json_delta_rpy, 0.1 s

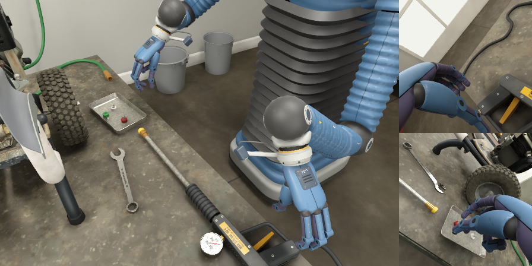R 656 -134 154, 0 -2 -100, 100 5 0, 14, tips 24 51 142, 23 92 142, 1 67 144, -8 29 61. L 615 489 121, 0 0 -100, -14 -99 0, 80, tips 15 6 142, 23 -89 142, 6 -90 142, -10 -90 137. Camera 945 675 676, -38 -64 -67, -86 51 -1

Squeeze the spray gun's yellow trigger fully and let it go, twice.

{"left": {"position": {"x": -3.5, "y": 0.1, "z": 7.3}}}
